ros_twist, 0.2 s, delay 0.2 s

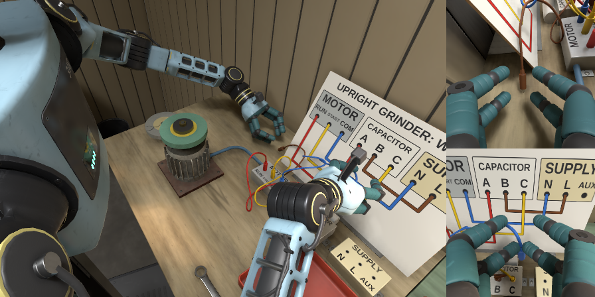R 569 -112 1007, 85 26 -46, 30 -95 1, 29, tips 19 -23 131, 19 23 131, -19 9 128, -19 -8 127. L 565 208 861, 37 -78 -51, -93 -31 -21, 26, tips 19 21 131, 19 -21 131, -19 -21 131, -19 21 131. Base. Camera 216 -342 1453, 22 66 -72, 95 -33 -2

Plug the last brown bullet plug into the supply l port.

right_twist: {linear: {x: 0.000, y: 0.000, z: 0.000}, angular: {x: 0.00, y: 0.00, z: 0.00}}
right_gripper: {position: 0.030}
right_thumb: {thumb_x: 0.000, thumb_y: 0.000, thumb_z: 0.000}
right_index: {index_x: 0.000, index_y: 0.000, index_z: 0.000}
right_middle: {middle_x: 0.000, middle_y: 0.000, middle_z: 0.000}
right_ring: {ring_x: 0.000, ring_y: 0.000, ring_z: 0.000}
left_twist: {linear: {x: 0.000, y: -0.004, z: -0.001}, angular: {x: 0.00, y: 0.00, z: 0.00}}
left_gripper: {position: 0.026}
left_thumb: {thumb_x: 0.000, thumb_y: 0.000, thumb_z: 0.000}
left_index: {index_x: 0.000, index_y: 0.000, index_z: 0.000}
left_middle: {middle_x: 0.000, middle_y: 0.000, middle_z: 0.000}
left_ring: {ring_x: 0.000, ring_y: 0.000, ring_z: 0.000}
cmd_vel: {linear: {x: 0.000, y: 0.000}, angular: {z: 0.00}}
